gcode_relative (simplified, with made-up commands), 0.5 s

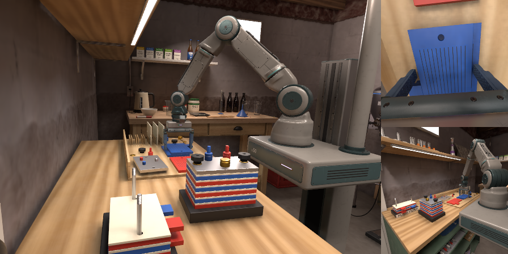R 422 -313 894, 0 0 -100, 100 1 0, 110. Base. Camera 680 756 1180, -28 -95 -17, -96 27 4

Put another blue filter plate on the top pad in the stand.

G91 G1 X-0.1 Y0.0 Z0.0 A0.0 B-0.4 C0.0 S85.7
